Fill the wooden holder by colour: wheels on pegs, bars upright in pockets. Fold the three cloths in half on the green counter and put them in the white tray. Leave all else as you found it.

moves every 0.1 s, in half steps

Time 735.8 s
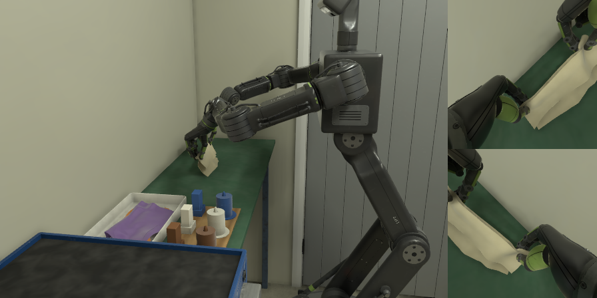C516 R476615671500600500400500501000t513539623i525553626m507554626r490543556l478542550e566552708 L469616623500600500593500463002t515466625i525449626m506449627r490457556l478458551e508566537

R495448467500498500500 L495450463e488470471
R492446453 L492448451
R489452441e463482483 L489454441
R489460437 L487462435
R487468433 L487468431
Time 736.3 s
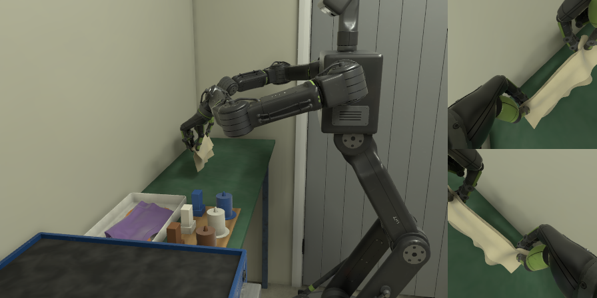C516 R474603658500600500400500501000t513539623i525553626m507554626r490543556l478542550e559548705 L466605610500600500593500463002t515466625i525449626m506449627r490457556l478458551e505560525

R487472431 L487472431
R487476431 L487478431
R487480431 L486480429e509484442
R488484429 L486484429e511484441
R486486429 L488486429500498500500
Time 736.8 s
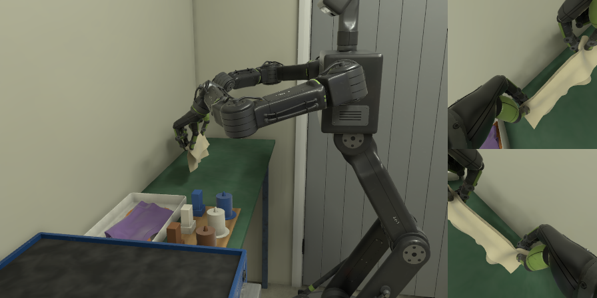C516 R470597640500600500400500501000t513539623i525553626m507554626r490543556l478542550e548547696 L462599592500600500593500463002t515466625i525449626m506449627r490457556l478458551e507556508

R486488429 L488490429
R488490429 L486490427
R488492429e458494451 L488492429
R488492429 L487492431
R489494439 L489494439
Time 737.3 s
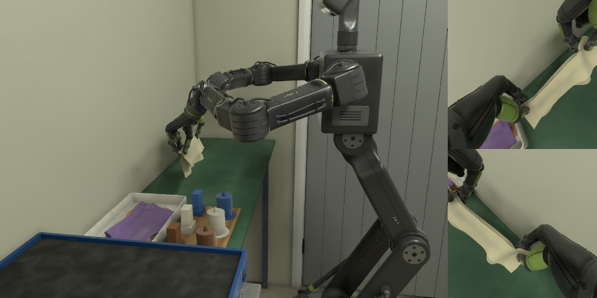C516 R466595623500600500400500501000t513539623i525553626m507554626r490543556l478542550e536546683 L459597575501600500593499464002t515466625i525449626m506449627r490457556l478458551e513555493

R492496449 L490496449
R495496461500498502500 L495496461498500502500
R498496474 L496496474
R501498488 L499496488
R502498498 Le500492498
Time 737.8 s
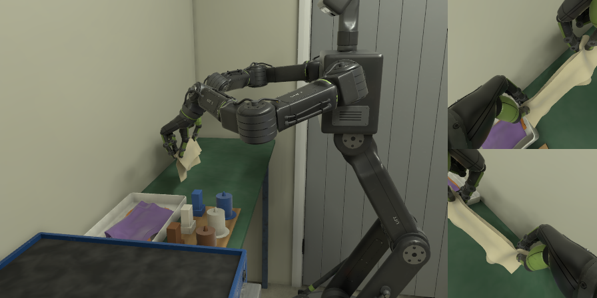C516 R464595611500600500400500500000t513539623i525553626m507554626r490543556l478542550e532547675 L457597563500600499593500464002t515466625i525449626m506449627r490457556l478458551e517554487

R502498502 L502498500500500500500
hold
L504498500
hold
R504498504
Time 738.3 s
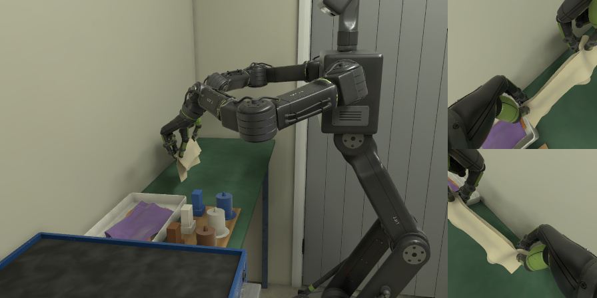C516 R464595611500600500400500500000t513539623i525553626m507554626r490543556l478542550e532547675 L457597563500600500593500464002t515466625i525449626m506449627r490457556l478458551e517553487

hold
R504498504
hold
hold
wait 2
B500504500
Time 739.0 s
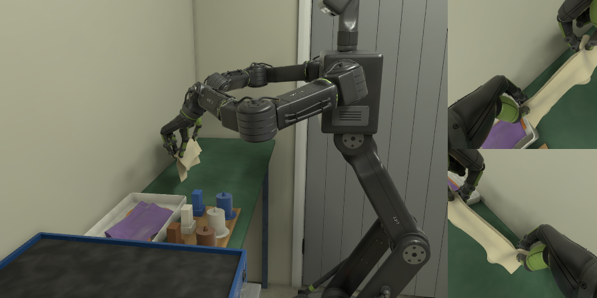C516 R464595611500600500400500500000t513539623i525553626m507554626r490543556l478542550e532547676 L457597563500600500593500464002t515466625i525449626m506449627r490457556l478458551e517553487

B500512500
B501522499
B501531499
B501539499
R500498494 B501547499
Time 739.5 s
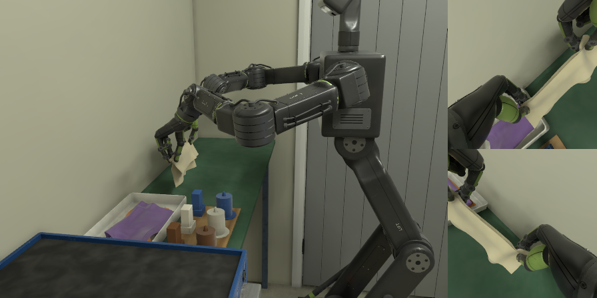C516 R461595597500600500400500500000t513539623i525553626m507554626r490543556l478542550e529547663 L454597549500600499593499464002t515466625i525449626m506449627r490457556l478458551e514553474

B502552499
B502556499
B502559499
B502560499
B502560499
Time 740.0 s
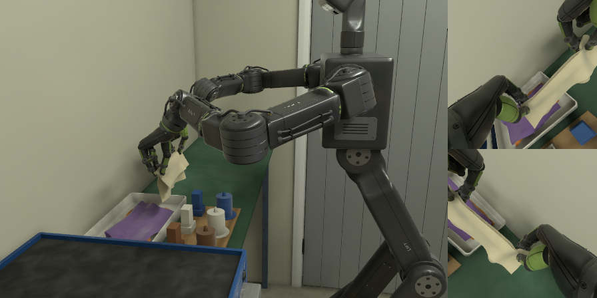C516 R455595571500600500400500501000t513539623i525553626m507554626r490543556l478542550e524547634 L448597523500600500593500464002t515466625i525449626m506449627r490457556l478458551e507553445

B502558499
B502555499
B502550499
B501543499
B501536499
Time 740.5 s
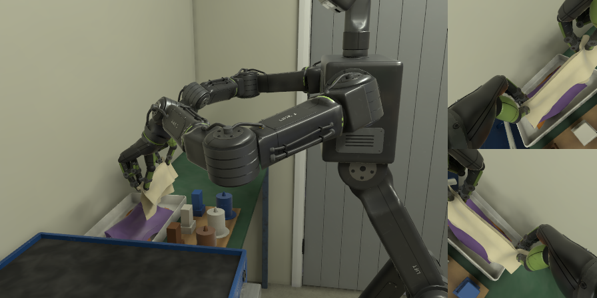C516 R449595541500600501400500501000t513539623i525553626m507554626r490543556l478542550e518547607 L441597493500600500593500463002t515466625i525449626m506449627r490457556l478458551e500553418

B501528499
B501519499
B500510499
hold
hold
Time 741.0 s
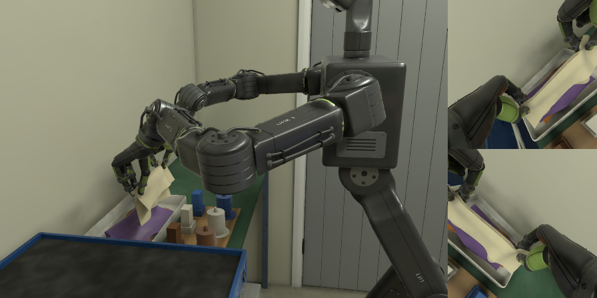C516 R447595535500600500400500501000t513539623i525553626m507554626r490543556l478542550e516547599 L439597487500600500593500463002t515466625i525449626m506449627r490457556l478458551e498553410

hold
hold
hold
L502498498
hold
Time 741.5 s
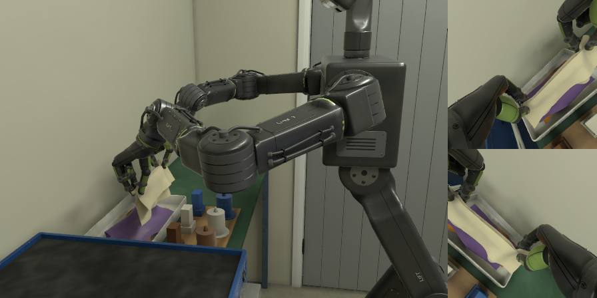C516 R447595535500600500400500501000t513539623i525553626m507554626r490543556l478542550e516547598 L439597487500600500593500463002t515466625i525449626m506449627r490457556l478458551e498553410

hold
hold
hold
hold
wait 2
R504500502 L502498500
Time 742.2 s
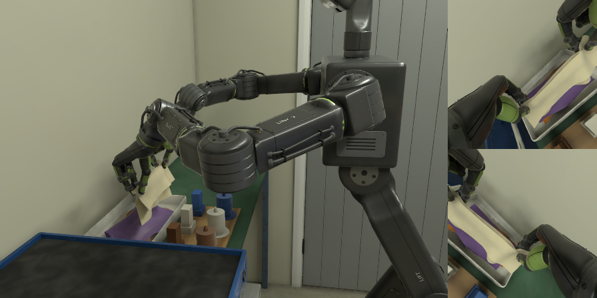C516 R447595535500600500400500501000t513539623i525553626m507554626r490543556l478542550e516547598 L439597487500600500593500463002t515466625i525449626m506449627r490457556l478458551e498553410

R504502500 L502502500
R504508500 L502508500
R502514498 L502514498
R502520498 L502518498
R502522498 L502522498
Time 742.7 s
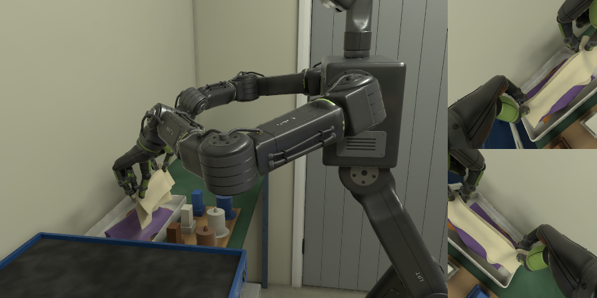C516 R447598535500600500400500501000t513539623i525553626m507554626r490543556l478542550e516549598 L439600487500600499593499463002t515466625i525449626m506449627r490457556l478458551e499555410

R502524498 L502524498
R502524498 L502524498
R502524496 L500524498
R502524498 L500524498
R500524498500500498500 L500524500
